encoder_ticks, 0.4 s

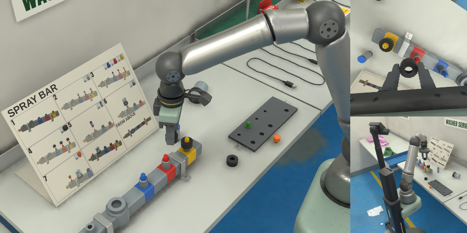R joints -1 23 33 93 -13 68 -164, 502 223 164, 0 0 -100, -36 93 0, 34. Torso joints 461. Base. Camera 47 1017 1047, 36 -65 -67, -87 -49 0
2038,2311,2420,3104,1898,2822,178,34,461,0,0,2048

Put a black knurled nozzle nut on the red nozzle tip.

2095,2386,2560,3089,1796,2824,86,26,462,0,0,2048
